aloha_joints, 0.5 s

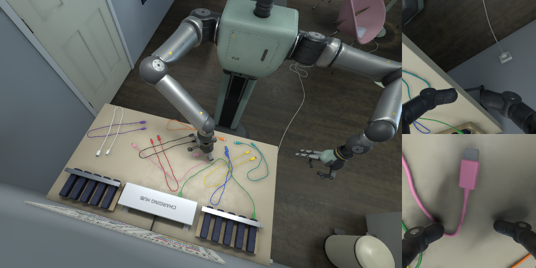R joints 96 19 -126 101 -52 4 -49, 463 -80 10, -7 7 -100, -77 -63 1, 55, tips 0 -37 134, 23 103 129, 0 36 136, -23 103 129. L joints 104 84 -110 111 -70 2 -13, 464 440 138, 20 -15 -97, 63 78 0, 25, tips 0 23 129, 23 -103 129, 0 -20 131, -23 -103 129. Torso joints 770. Base. Camera 858 -48 966, -46 -8 -89, -26 96 5
[1.818, 1.475, -1.917, 1.933, -1.219, 0.037, -0.227, 0.20, 0.000, 0.023, 0.129, 0.023, -0.103, 0.129, 0.000, -0.020, 0.131, -0.023, -0.103, 0.129, 1.675, 0.326, -2.204, 1.761, -0.910, 0.068, -0.854, 0.44, 0.000, -0.037, 0.134, 0.023, 0.103, 0.129, 0.000, 0.036, 0.136, -0.023, 0.103, 0.129, 0.770, 0.000, 0.000, 0.000]

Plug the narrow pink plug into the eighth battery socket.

[1.818, 1.475, -1.917, 1.933, -1.219, 0.037, -0.227, 0.20, 0.000, 0.022, 0.129, 0.023, -0.103, 0.129, 0.000, -0.020, 0.131, -0.023, -0.103, 0.128, 1.707, 0.338, -2.187, 1.788, -0.932, 0.086, -0.840, 0.45, 0.000, -0.038, 0.134, 0.023, 0.102, 0.129, 0.000, 0.036, 0.136, -0.023, 0.103, 0.129, 0.770, 0.000, 0.000, 0.000]
